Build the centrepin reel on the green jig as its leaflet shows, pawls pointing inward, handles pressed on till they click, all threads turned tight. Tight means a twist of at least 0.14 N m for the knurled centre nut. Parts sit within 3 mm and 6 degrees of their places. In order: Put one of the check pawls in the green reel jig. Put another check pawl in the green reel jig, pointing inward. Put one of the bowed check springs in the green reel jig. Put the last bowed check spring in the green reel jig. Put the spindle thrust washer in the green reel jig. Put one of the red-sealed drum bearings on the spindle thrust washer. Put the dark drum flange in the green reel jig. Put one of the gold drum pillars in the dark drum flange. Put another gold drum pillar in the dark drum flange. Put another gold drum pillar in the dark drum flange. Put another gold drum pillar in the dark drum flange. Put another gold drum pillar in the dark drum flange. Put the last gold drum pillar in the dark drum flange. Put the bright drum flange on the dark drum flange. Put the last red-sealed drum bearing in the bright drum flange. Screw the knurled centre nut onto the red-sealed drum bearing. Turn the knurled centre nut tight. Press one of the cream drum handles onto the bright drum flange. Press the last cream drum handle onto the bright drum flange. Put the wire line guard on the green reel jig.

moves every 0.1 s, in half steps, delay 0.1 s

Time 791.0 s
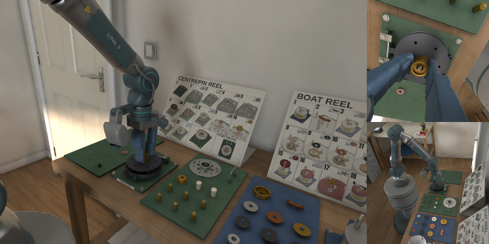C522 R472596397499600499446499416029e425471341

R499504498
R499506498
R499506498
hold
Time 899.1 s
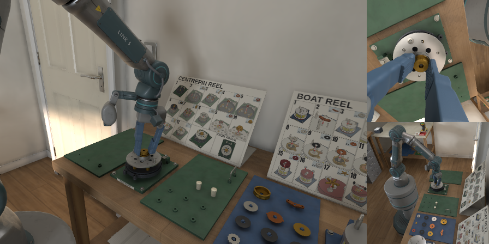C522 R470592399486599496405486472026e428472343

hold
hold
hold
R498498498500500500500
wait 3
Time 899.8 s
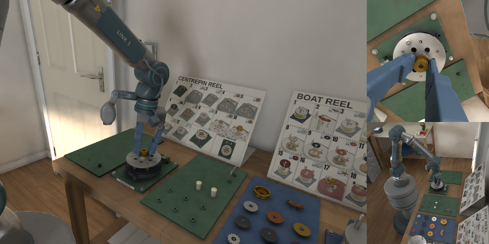C522 R470592399486599497403486479026e428472343

R499498498500500500510
R499498498500500500508
hold
hold
hold
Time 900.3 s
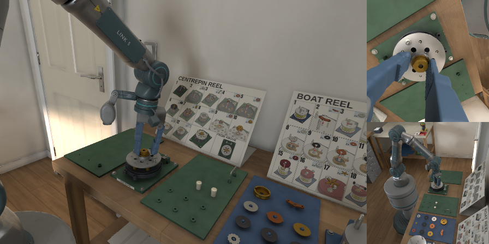C522 R470592399486599497403486479034e428472343

R499496498500502500500
R497496495500504500500
hold
R498498498
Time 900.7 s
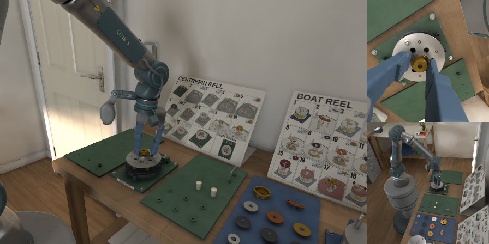C522 R470591399486599497403486481034e428472343

hold
hold
R498484498
R501472496500498500490
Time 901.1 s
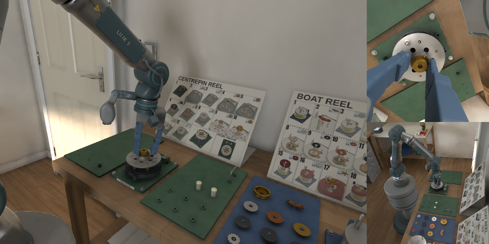C522 R470591399486599497403485481034e428472343

R514470491500492498500
R532478483500484498500
R558492473501472496500
R581504464502462492500
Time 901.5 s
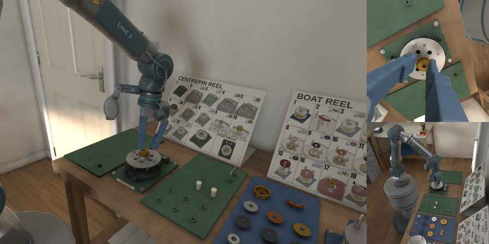C522 R475586397487599496405487472024e427472341

R590514459503456491500
R595520456504452491500
R596526456504452493500
R595530457504454493500
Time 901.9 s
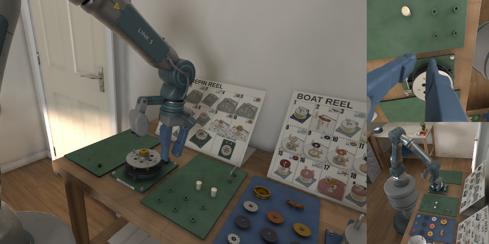C522 R495590389493600496419492442024e434474342

R589532458505456491500
R581532464505460491500
R561530472503470494500
R541524481502480496500
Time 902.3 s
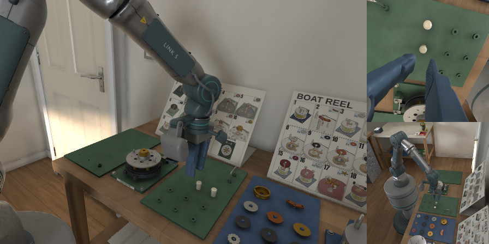C522 R513597381498600499441498420024e445478342

R517512490
R504502495501498497500
R499498498
hold
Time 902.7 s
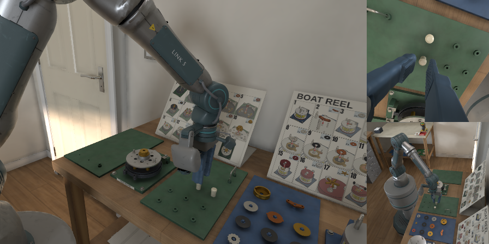C522 R517600379499600500446499416024e450479343

hold
hold
R497510499
R497522502
R498528501
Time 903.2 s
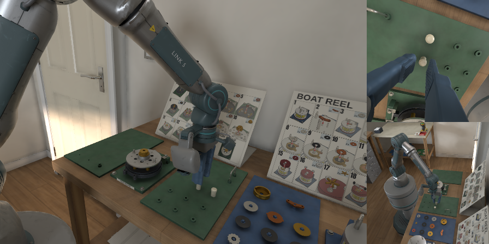C522 R517602379499600500446499416024e450480343

R497526499
R499518498
R501510502
R501504502
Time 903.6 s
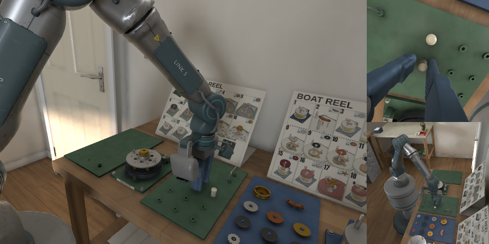C522 R517607380499600500446499416024e453481345

hold
hold
R499496498500500500488
hold
R499498498
